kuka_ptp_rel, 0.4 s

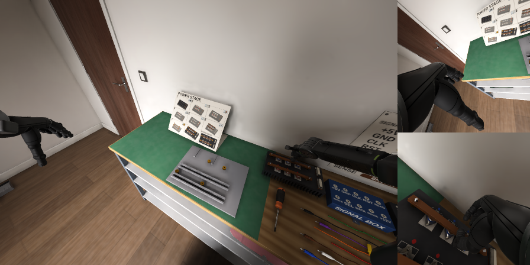R joints 87 71 -121 74 56 -34 70, 525 -571 89, 0 -1 -100, 79 -61 0, 9, tips 14 24 91, 14 55 92, 5 36 62, -9 34 55, -18 33 49. L joints 156 84 -129 127 86 -80 42, 425 331 404, 0 0 -100, -100 0 0, 81, tips 13 10 103, 18 -89 104, 3 -90 105, -11 -90 102, -24 -88 86. Torso joints 834. Base. Camera 137 -12 661, 75 -10 -65, -13 -99 0

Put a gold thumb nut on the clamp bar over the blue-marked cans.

R: PTP_REL {A1 0.48, A2 0.58, A3 0.52, A4 0.83, A5 -0.03, A6 -0.90, A7 -0.47}
R: GRIP(9.9)
